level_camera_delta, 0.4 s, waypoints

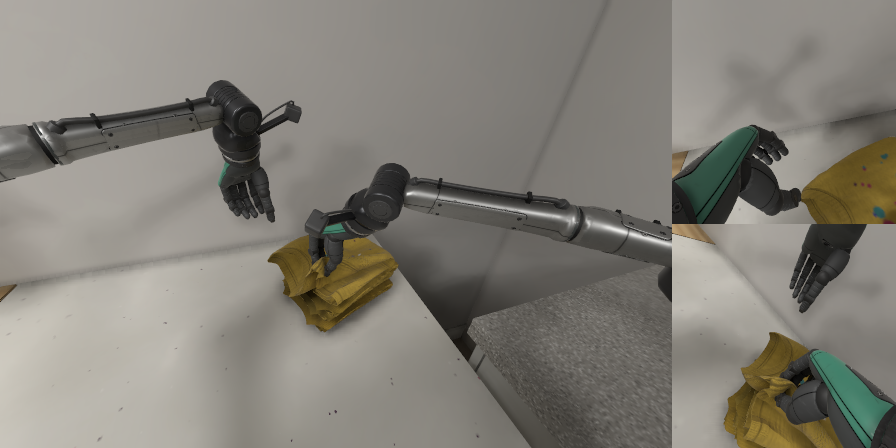R -17 338 369, -5 100 -5, -62 1 78, 0, tips 17 44 121, 22 59 125, 4 57 124, -12 54 122, -27 56 110. L -149 264 463, 24 97 -9, 61 -22 -76, 49, tips 15 -15 125, 21 -79 125, 4 -79 126, -12 -79 122, -28 -82 109. Base. Head -2 22. Camera 1270, 0 53 85, 100 -1 0

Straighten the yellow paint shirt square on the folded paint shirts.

R504500496515500512501t501512495i499490497m499497499r500500500l500500500 L500500500500500500501t500500500i500501500m500501500r500500500l500501500 B500500500
